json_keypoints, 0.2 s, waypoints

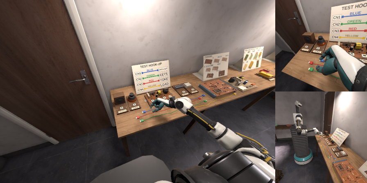R 428 -284 127, 0 71 -70, 100 0 0, 12, tips 15 28 125, 15 66 126, 6 43 74, -10 40 66, -21 39 60. Base. Head -20 42. Camera 76 -34 694, 69 -25 -68, -34 -94 0
{"arm": {"points": [428.5, -369.3, 211.2, 412.1, -284.0, 126.9, 444.1, -283.9, 126.9], "thumb": [15.1, 27.6, 124.9], "index": [15.0, 65.9, 125.5], "middle": [6.1, 43.3, 74.4], "ring": [-10.1, 40.4, 66.3], "little": [-21.4, 39.0, 60.0]}, "base": [0.0, 0.0, 0.000], "head": [-0.348, 0.734]}

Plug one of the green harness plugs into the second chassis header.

{"arm": {"points": [427.8, -348.0, 177.2, 412.6, -262.4, 92.9, 444.7, -262.8, 92.8], "thumb": [15.2, 27.6, 124.9], "index": [14.7, 66.4, 125.6], "middle": [6.0, 43.2, 74.3], "little": [-21.1, 39.0, 60.1]}}
